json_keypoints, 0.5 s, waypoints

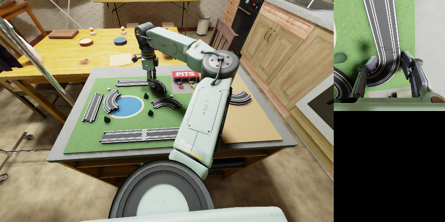R 820 44 867, 0 0 -100, 98 -19 0, 63. Base. Head -4 52. Camera 231 -5 1329, 61 -4 -79, -7 -100 0
{"arm": {"points": [820.5, 43.9, 987.1, 779.7, 51.8, 867.1, 861.1, 36.3, 867.1]}, "base": [0.0, 0.0, 0.000], "head": [-0.070, 0.909]}

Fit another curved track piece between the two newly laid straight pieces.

{"arm": {"points": [812.9, 39.2, 1012.6, 770.8, 47.6, 892.6, 855.3, 31.4, 892.6]}, "head": [-0.068, 0.909]}
